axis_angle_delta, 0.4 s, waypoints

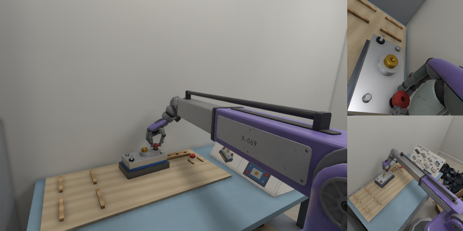R 835 138 111, 0 -1 -100, 10 100 -1, 23, tips 15 26 122, 24 64 123, 6 64 123, -8 28 64, -17 31 57. Base. Camera -63 308 473, 94 -27 -23, -27 -96 4

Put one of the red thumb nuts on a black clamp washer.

position: -0.1 -0.1 -0.1; rotation: -0.01 0.02 -1.00 4.5; gripper: 0.8; thumb: 0.2 2.1 -0.7; index: -0.2 -1.2 -0.3; middle: 0.0 -1.0 -0.4; ring: 0.0 0.0 -0.1; little: 0.0 0.0 0.1
base: 0.0 0.0 0.0
